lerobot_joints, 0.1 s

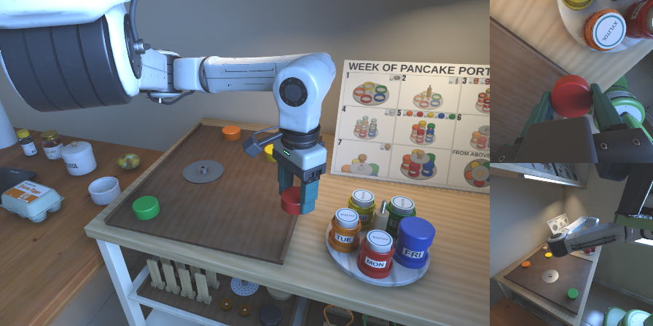R joints -28 69 97 128 -70 -98 -59, 568 -188 118, 0 1 -100, -65 -76 0, 57. Torso joints 506. Base. Camera 51 -287 531, 79 31 -54, 33 -94 -5
{"j1.pos": -27.9, "j2.pos": 69.2, "j3.pos": 96.7, "j4.pos": 127.8, "j5.pos": -69.7, "j6.pos": -97.9, "j7.pos": -59.0, "grip.pos": 60, "t1.pos": 506.5, "forward.pos": 0.0, "left.pos": 0.0, "turn_left.pos": 0.0}

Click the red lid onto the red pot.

{"j1.pos": -18.0, "j2.pos": 67.8, "j3.pos": 93.9, "j4.pos": 123.3, "j5.pos": -69.3, "j6.pos": -98.9, "j7.pos": -63.7, "grip.pos": 56, "t1.pos": 505.7, "forward.pos": 0.2, "left.pos": 0.0, "turn_left.pos": 0.0}
